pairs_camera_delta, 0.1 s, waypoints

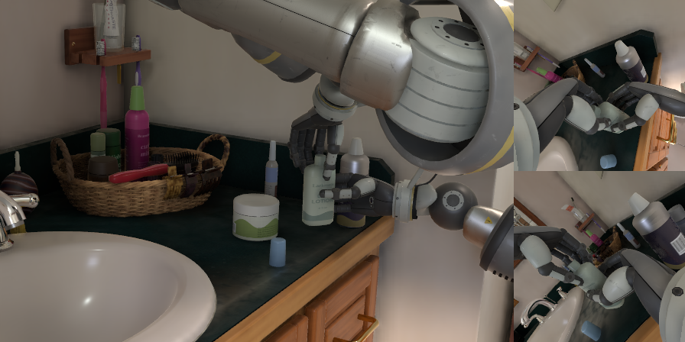R 97 29 1312, -93 8 -36, -37 -26 89, 23, tips 13 20 104, 18 55 105, 3 55 105, -11 55 102, -23 53 92. L 99 -2 1304, -4 96 26, 37 26 -89, 21, tips 12 -22 104, 17 -54 105, 4 -55 105, -11 -52 102, -23 -52 92. Camera 1318, 4 -96 -26

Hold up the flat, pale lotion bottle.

R: position x=+1 y=+0 z=+1 rotation rx=-0.1 ry=-0.5 rz=-0.3 grip=-15 thumb thumb_x=+2 thumb_y=+26 thumb_z=-9 index index_x=-1 index_y=-14 index_z=-5 middle middle_x=+1 middle_y=-8 middle_z=-3 ring ring_x=+0 ring_y=-4 ring_z=-1 little little_x=+1 little_y=-3 little_z=-1 | L: position x=+0 y=-1 z=+0 rotation rx=+0.1 ry=+0.0 rz=+0.0 grip=-14 thumb thumb_x=+0 thumb_y=+0 thumb_z=-1 index index_x=+1 index_y=+0 index_z=+0 middle middle_x=-1 middle_y=+0 middle_z=+0 ring ring_x=+0 ring_y=-1 ring_z=+0 little little_x=+0 little_y=+0 little_z=+0
